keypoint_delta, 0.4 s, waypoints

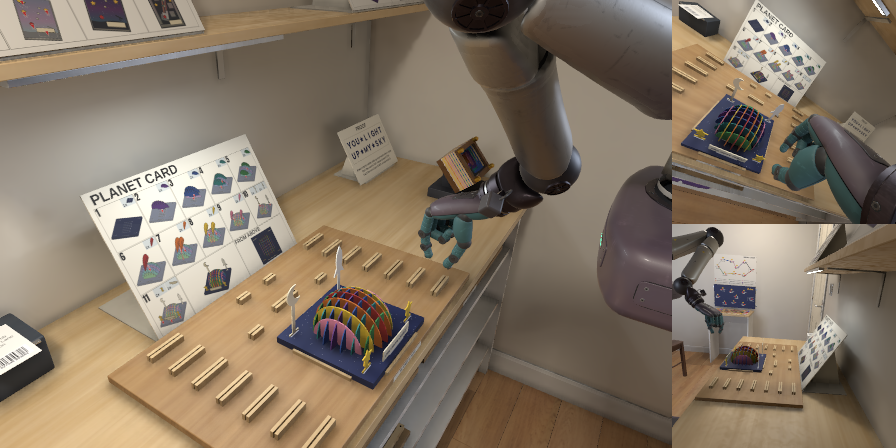R 178 434 692, -10 99 6, -75 -11 65, 10, tips 15 29 124, 15 65 125, 7 43 74, -10 40 66, -21 39 60. Base. Camera 632, 1 48 88, 100 -1 0

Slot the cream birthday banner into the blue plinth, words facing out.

R516486503501501500501501500t500500500i499500500m500500500l500500500 B500500500
